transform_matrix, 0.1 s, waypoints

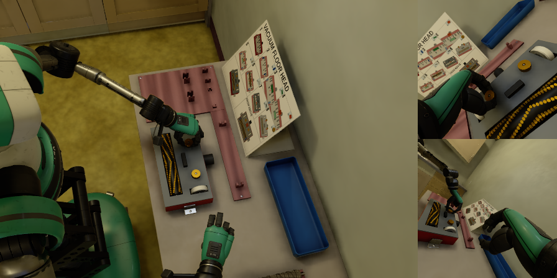R 476 -221 953, 32 56 -77, 36 68 64, 23, tips 15 28 125, 24 66 126, 6 66 125, -10 41 66, -21 39 60. L 493 119 824, 5 -3 -100, -97 23 -5, 20, tips 20 -28 124, 24 -64 126, 5 -62 125, -10 -43 56, -22 -42 51. Base. Camera 295 -560 2171, 17 44 -88, 96 -27 5
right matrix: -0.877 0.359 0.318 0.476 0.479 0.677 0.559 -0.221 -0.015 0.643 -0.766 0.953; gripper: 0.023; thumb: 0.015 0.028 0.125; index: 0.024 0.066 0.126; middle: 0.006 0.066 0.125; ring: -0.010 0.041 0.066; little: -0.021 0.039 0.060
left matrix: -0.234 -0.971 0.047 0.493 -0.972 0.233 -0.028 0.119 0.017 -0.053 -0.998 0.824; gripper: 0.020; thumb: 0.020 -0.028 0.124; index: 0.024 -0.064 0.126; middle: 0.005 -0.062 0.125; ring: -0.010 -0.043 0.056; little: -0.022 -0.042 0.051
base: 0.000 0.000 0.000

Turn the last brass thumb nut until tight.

right matrix: -0.877 0.359 0.318 0.476 0.479 0.676 0.559 -0.222 -0.014 0.643 -0.766 0.953; gripper: 0.024; thumb: 0.015 0.028 0.124; index: 0.023 0.067 0.126; little: -0.022 0.039 0.060
left matrix: -0.239 -0.970 0.050 0.493 -0.971 0.238 -0.031 0.118 0.018 -0.056 -0.998 0.824; gripper: 0.025; thumb: 0.020 -0.025 0.125; index: 0.024 -0.067 0.126; middle: 0.005 -0.065 0.125; ring: -0.011 -0.043 0.055; little: -0.021 -0.040 0.053
